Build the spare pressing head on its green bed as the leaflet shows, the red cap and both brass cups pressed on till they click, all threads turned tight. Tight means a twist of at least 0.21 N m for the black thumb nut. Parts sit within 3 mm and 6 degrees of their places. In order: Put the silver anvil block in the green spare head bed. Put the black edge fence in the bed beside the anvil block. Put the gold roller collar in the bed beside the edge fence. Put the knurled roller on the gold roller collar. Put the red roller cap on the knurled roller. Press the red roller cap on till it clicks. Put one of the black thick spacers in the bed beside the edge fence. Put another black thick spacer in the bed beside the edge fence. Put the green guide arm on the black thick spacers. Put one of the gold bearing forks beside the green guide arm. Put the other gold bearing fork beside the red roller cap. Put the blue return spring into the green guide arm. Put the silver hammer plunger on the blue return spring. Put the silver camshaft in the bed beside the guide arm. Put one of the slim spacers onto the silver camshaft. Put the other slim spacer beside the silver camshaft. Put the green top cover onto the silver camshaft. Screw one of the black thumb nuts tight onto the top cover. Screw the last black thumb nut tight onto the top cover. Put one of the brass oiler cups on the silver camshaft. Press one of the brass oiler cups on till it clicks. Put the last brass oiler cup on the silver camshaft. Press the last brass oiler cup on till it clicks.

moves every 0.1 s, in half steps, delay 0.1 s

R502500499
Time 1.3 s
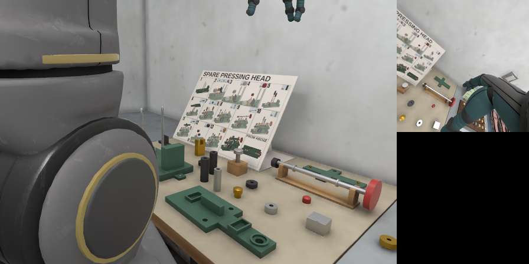C515 R534479380500600500589500545081t513490603i518589604m503590605e482457297

R509516492500498500500t500506501i500494501m500494500
R521542485500496500500t500511501i500489501m500488500
R534578475500492500500t500511501i500488501m500488500
R542610468500488500500t500512500i500489500m500488500
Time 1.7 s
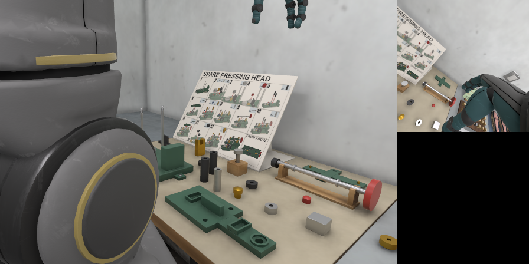C515 R536484378500600500588500547071t513497605i518580606m503581605e481457296

R544632464500486500500t500511500i500489500m500488500
R546640463500486500500t500508500i500496500m500497500
R546642463500486500500t502529495i500482497m500490498
R546642463500486500500t500503500i500498500m500497500
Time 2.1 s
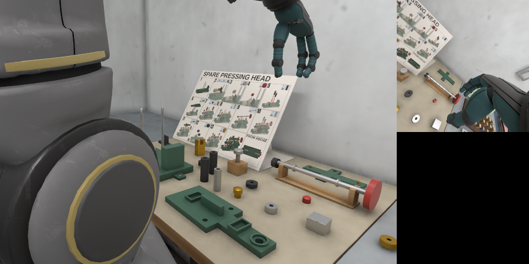C515 R545511372500600500583500555043t513514604i518567605m503570605e479457291

R546642463500486500500t501520496i500486498m500490499
R546642463500486500500t499489501i500506501m500501501
R547642465500486500500
R543642467501484502500
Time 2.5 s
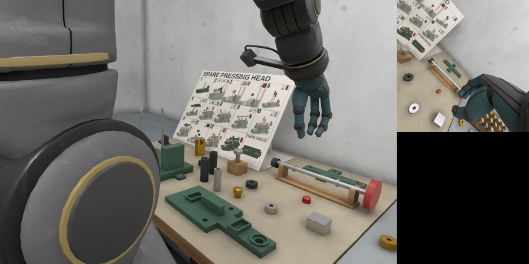C515 R552533366500600499579500562030t513521604i518562605m503565605e482457294

R538630470502486499500
R533610473501490497500
R524574481
R513538490
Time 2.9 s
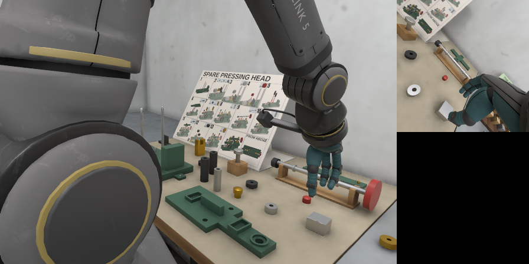C515 R558556361500600500574500567043t512511604i518567606m503567605e492459303

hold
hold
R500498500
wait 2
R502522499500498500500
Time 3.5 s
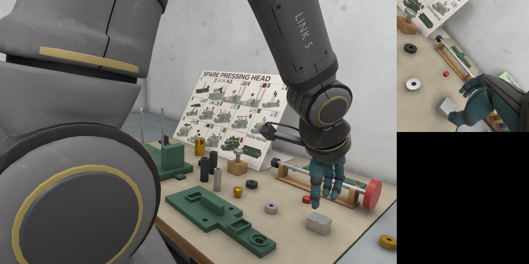C515 R559559360500600500574500568043t512511604i518567606m503567605e495460304

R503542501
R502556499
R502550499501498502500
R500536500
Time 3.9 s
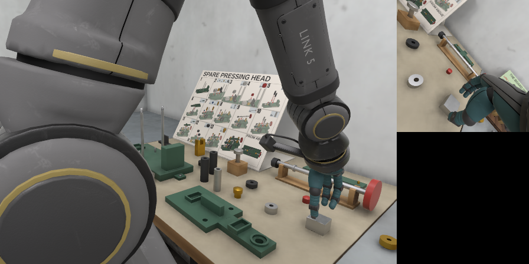C515 R559565360500600500573500568043t512511604i518567606m503567605e501462304

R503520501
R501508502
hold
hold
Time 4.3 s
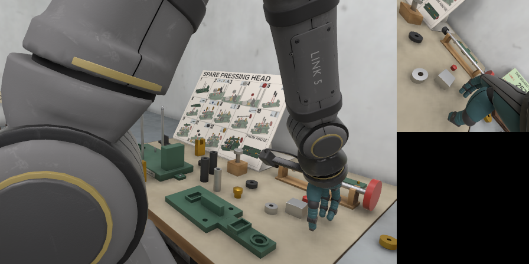C515 R559570360500600500572500569043t512511604i518567606m503567605e507464303

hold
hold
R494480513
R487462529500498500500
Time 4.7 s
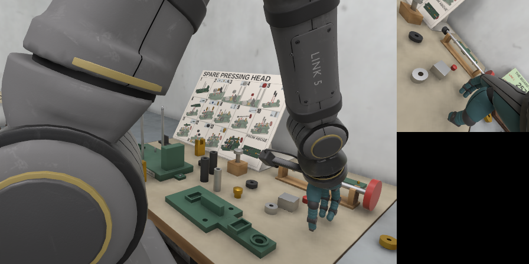C515 R559570360500600500572500569043t512511604i518567606m503567605e507464303

R479450550500494500500
R476450561500494500500
R474454566500494500500
R473466565500494500500
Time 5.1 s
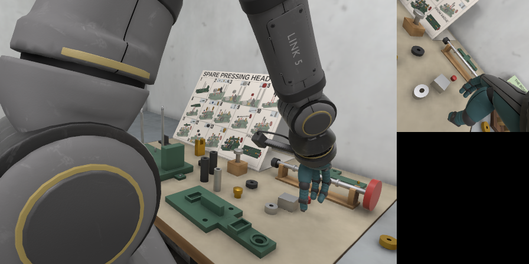C515 R555562369500600500570500571043t512511604i518567606m503567605e495462311

R475482557
R485494537500496500500
hold
hold
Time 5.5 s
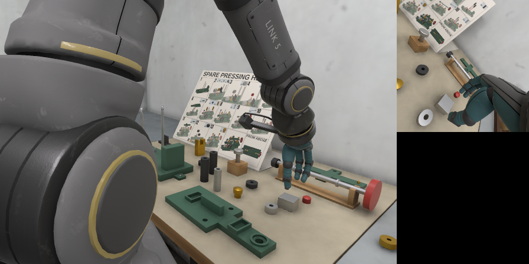C515 R552559378500600500569500573043t512511604i518567606m503567605e492462315

hold
hold
R500502500
R500520500
R499542503
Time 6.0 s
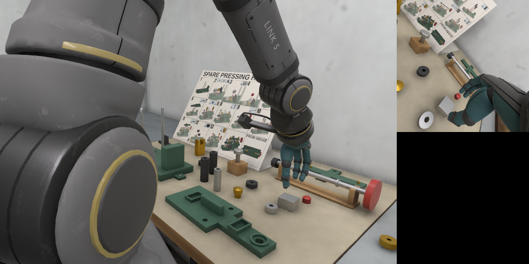C515 R551559378500600500568500573043t512511604i518567606m503567605e492462315

R499554503
R499550503
R498536501
R500522500
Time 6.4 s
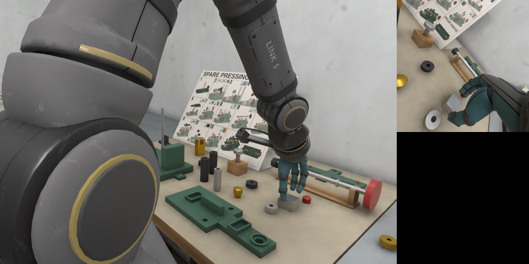C515 R551567379500600500568500573043t512511604i518567606m503567605e497465318

hold
hold
hold
hold
hold
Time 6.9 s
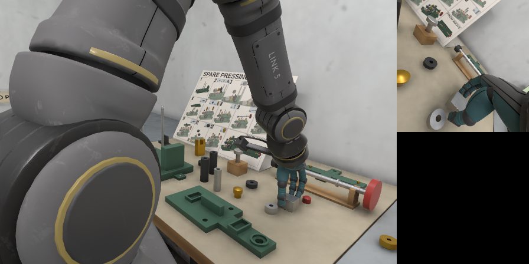C515 R551570379500600500568500573043t512511604i518567606m503567605e499465318

hold
R502500496
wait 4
Rt502511500i500492500m500492500
hold
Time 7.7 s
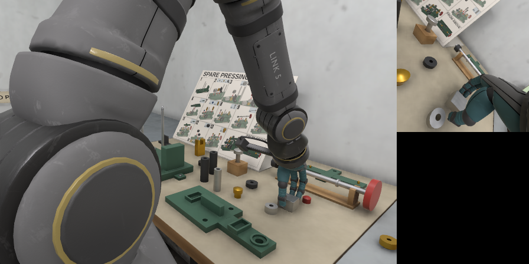C515 R551570379500600500568500573043t512511604i518567606m503567605e500465318

Rt501509500i500493500m500493500
hold
Rt500503500i500497499m500497499
Rt500505500i500495499m500496499
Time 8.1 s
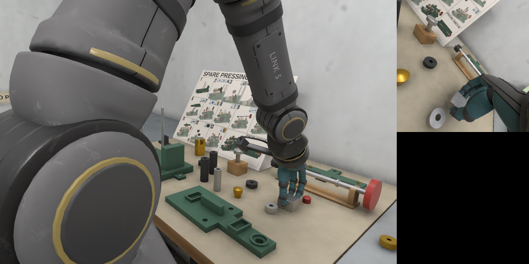C515 R551570379500600500568500573028t514520605i518560606m503560606e500465318

Rt500507500i500494499m500495499
Rt500508499i500494499m500495499
Rt500510498m500495499
Rt500511497m500495498
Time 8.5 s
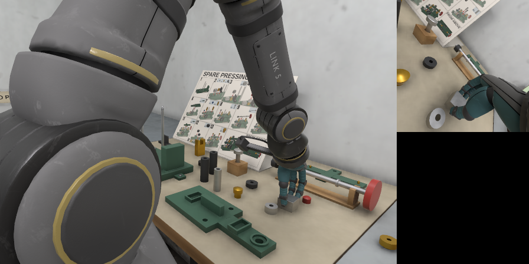C515 R551570379500600500568500573026t514520605i518559605m503559605e500465318

hold
hold
hold
R500466500
R502432499
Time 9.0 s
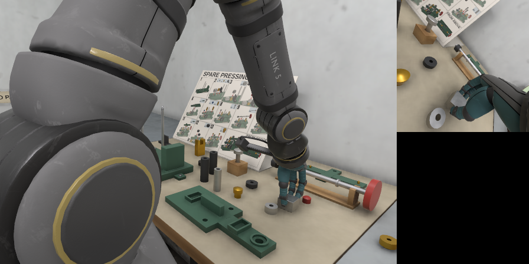C515 R551570379500600500568500573026t514521605i518559605m503559605e500465318

R501388502
R500364500
R500348500
R502346496
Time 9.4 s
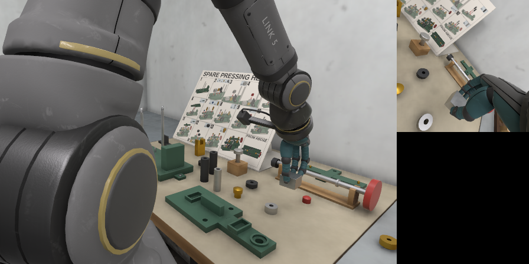C515 R551554379500600500568500573026t514521605i518559605m503559605e489461314

R504346495
R505350497
R503366498
R502394499
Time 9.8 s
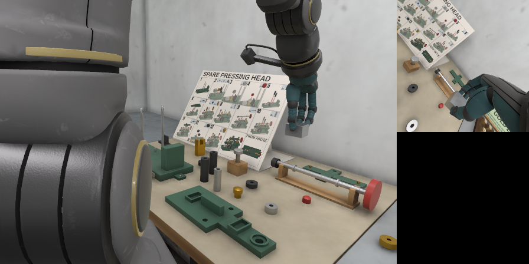C515 R551526379500600500568500573026t514521605i518559605m503559605e485458301

R500436500
R502470499
hold
hold
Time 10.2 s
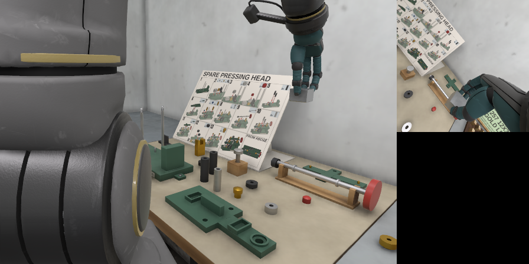C515 R551512379500600500568500573026t514521605i518559605m503559605e485457298

hold
hold
hold
R502500499
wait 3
B499502501
B496509504
B491518508
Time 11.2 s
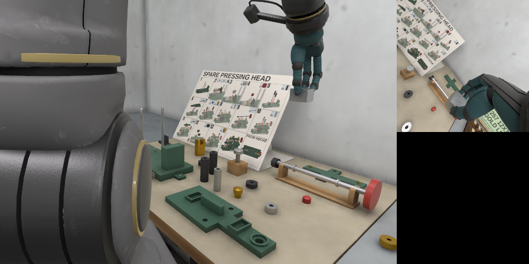C515 R551512379500600500568500573026t514521605i518559605m503559605e485457298

R498498504 B486528512
B481537515
B477545518
B474552521
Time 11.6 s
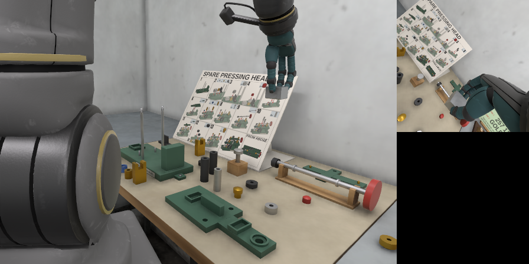C515 R539512389500600500566500575026t514521605i518559605m503559605e475457306

B471556524
B469560526
R499498498 B468561526
B469562526
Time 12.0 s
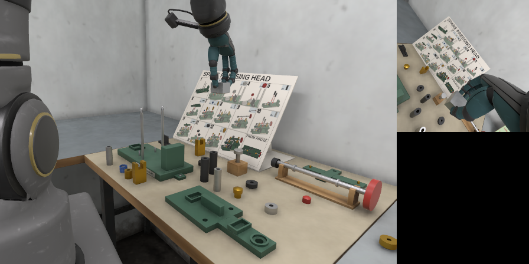C515 R506512411500600500560500580026t514521605i518559605m503559605e446457325

B469560526
B471557524
B473553522
B477547520
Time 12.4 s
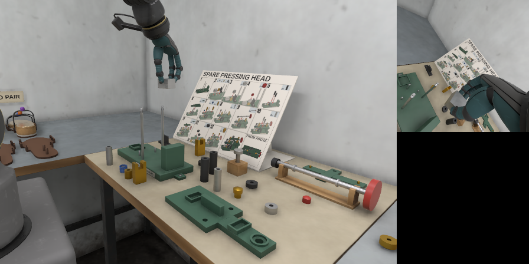C515 R477512428500600500554500584026t514521605i518559605m503559605e426457336

B480539517
B484531513
B489522509
B495512505
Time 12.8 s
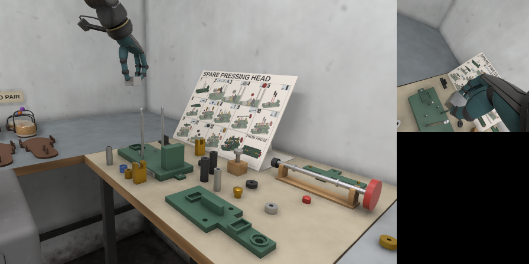C515 R454512439500600500550500587026t514521605i518559605m503559605e408457345

B503503502
B517500500
B532499499
R506502506500500500500 B544500500
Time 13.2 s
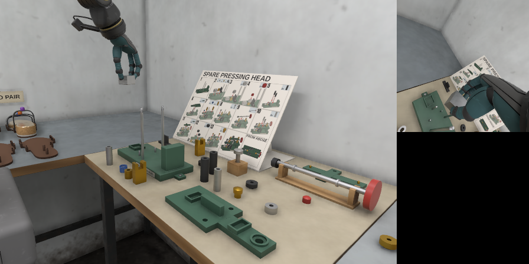C515 R452512442500600500549500587026t514521605i518559605m503559605e407457349

B546500500
B540500500
B525500500
hold
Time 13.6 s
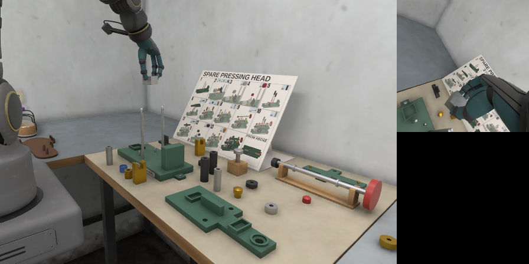C515 R468513456500600500549500587026t514521605i518559605m503559605e423457361

hold
hold
hold
hold
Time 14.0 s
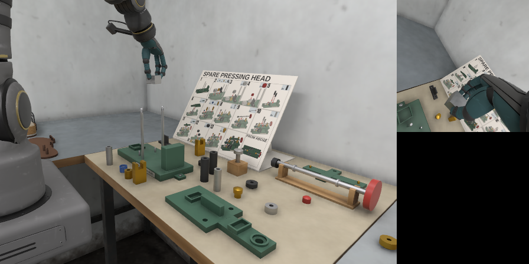C515 R467512455500600500549500587026t514521605i518559605m503559605e422457361

hold
hold
R491522501500506500500
R478552502500512500500
R465590504500520500500
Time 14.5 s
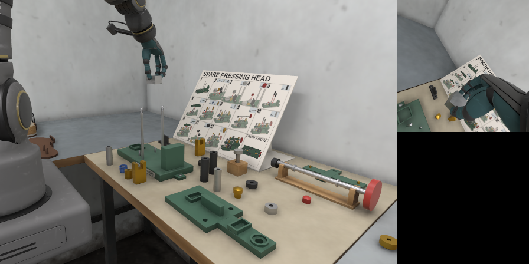C515 R467513456500600500550500587026t514521605i518559605m503559605e422457361

R460616503500526500500
R456634505500528500500
R455638503501528502500
R458636504501528502500
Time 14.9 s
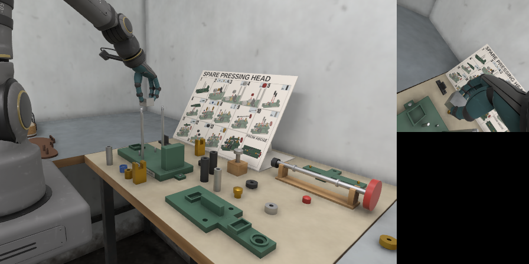C515 R461533456500600500562500578026t514521605i518559605m503559605e420458366

R462628502501528502500e444528582
R473604502500522500500e443530576
R486576499500514500500
R497540499
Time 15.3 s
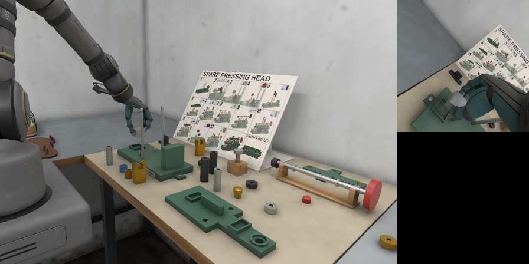C515 R453556457500600499574500567026t514521605i518559605m503559605e412462379

R502516499
hold
hold
hold
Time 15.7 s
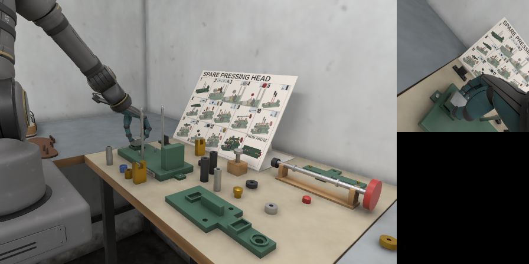C515 R453562457500600500576500565026t514521605i518559605m503559605e409464384

hold
hold
R502496499
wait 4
R503498498502500503500
R505500497504498507500
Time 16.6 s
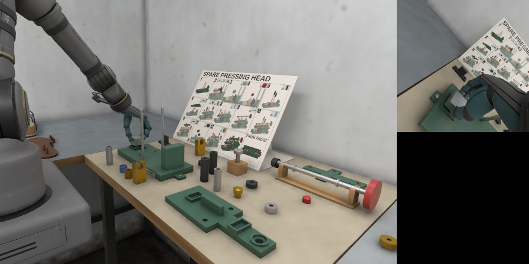C515 R453561457500600500576500565026t514521605i518559605m503559605e409464384

R505504497
R503506498
R502508499
R502506499
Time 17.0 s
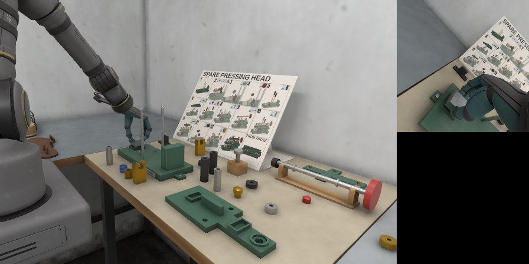C515 R453562457497600501575501566026t514521605i518559605m503559605e411464383

R502506499
R502504499
R502506499
R502508499
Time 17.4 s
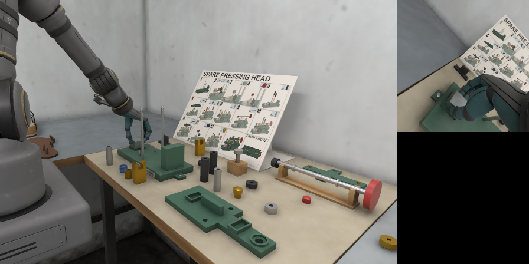C515 R453564457497600501575501566026t514521605i518559605m503559605e410464384

hold
hold
hold
Rt499501500i499500500m501500500
R502498499t499500500i500499500m500499500
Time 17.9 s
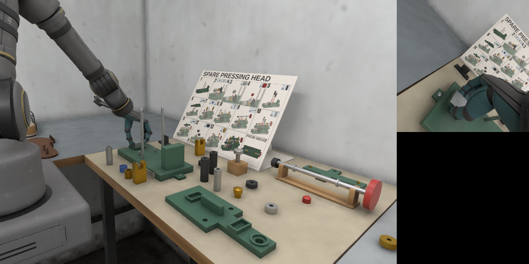C515 R453565457497600501575501566026t514521605i518559605m503559605e410465385

Rt500499500i500501500m500501500
R502496499t500499500i500502500m500501500
R502482499t500498500i500503500m500502500
R504468502t500498500i500503500m500503500
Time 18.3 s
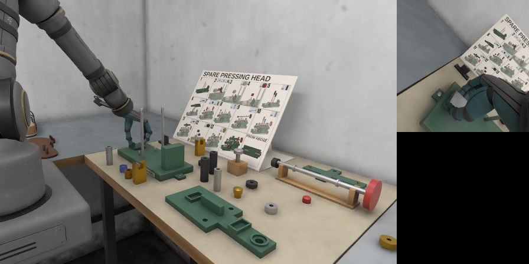C515 R453565457497600501575501566029t514518605i518560606m503560605e410465385

R514462515500502500500t500494500i500504500m500505500
R525466534t500495500
R542468563499506498500
R557472585499506498500t499499500
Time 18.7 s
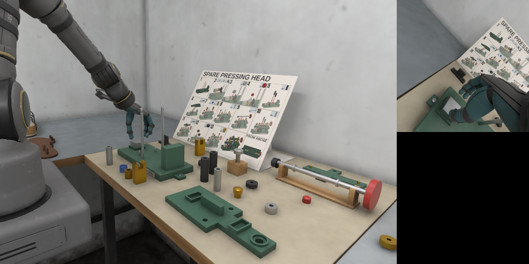C515 R455559460497600501576501565038t513514605i518564606m503564605e413464383

R567476600498508497500
R570482602498508497500t499500499
R559494588501506497500
R547504567501504497500
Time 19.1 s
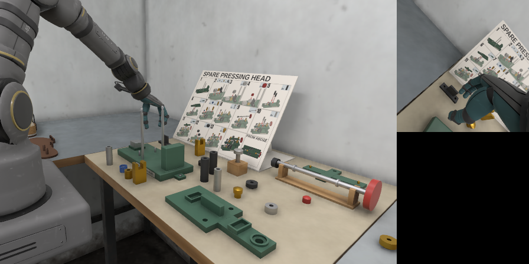C515 R466554476499600500579501562040t513513605i518565606m503565605e418470395

R528508539
hold
hold
hold
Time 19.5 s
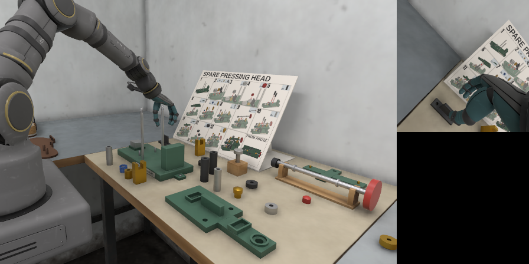C515 R472555485500600499580501560040t512513604i518565606m503565605e422477402

hold
hold
R501520497
R501540497
R501554497
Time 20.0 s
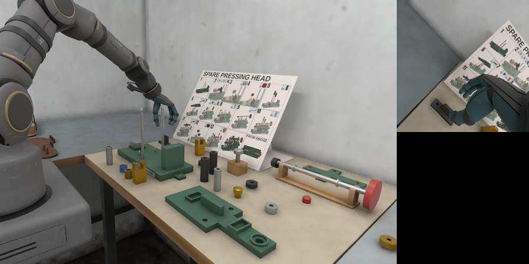C515 R472556485500600500580500560040t512513604i518565606m503565605e422477402

R502550499
R502536499
R502524499
hold
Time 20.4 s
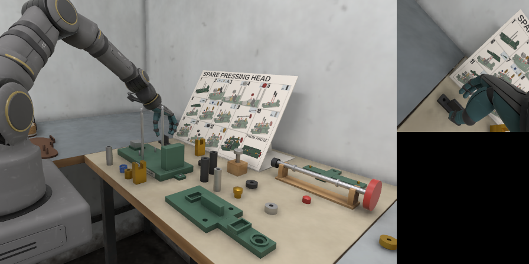C515 R472565485500600500580500560040t512513604i518565606m503565605e422481405

hold
hold
Rt500503500i500497500m500497500
Rt500505500i500494500m500495500
Rm500495500
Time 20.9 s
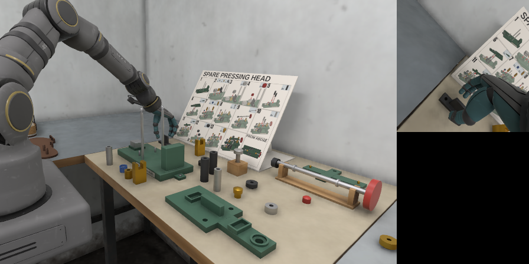C515 R472567485500600500580500560039t512513604i518565606m503565605e421481406

Rt500504500i500494500m500495500
Rt500504500i500494500m500495500
Ri500494500m500495500
Rt500504500i500494500m500495500
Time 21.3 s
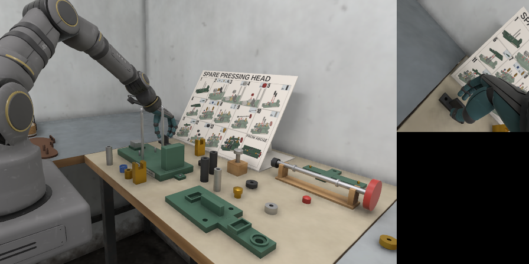C515 R472566485500600500580500560027t513519604i518557606m503558605e421481406

Rt500504500i500494500m500495500
Rt500504500i500494500m500495500
Rt500504500i500494500m500495500
Rt500504500i500493500m500495500
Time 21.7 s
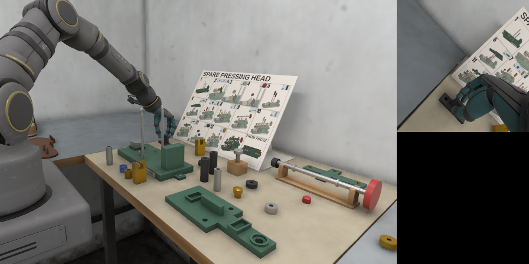C515 R472566485500600500580500560016t513523604i518550606m503552605e421481406

Rt500504500i500493499m500495500
Rt500504500i500499499m500494500
Rt500504500m500494500
Rt500501500i500498500m500499500
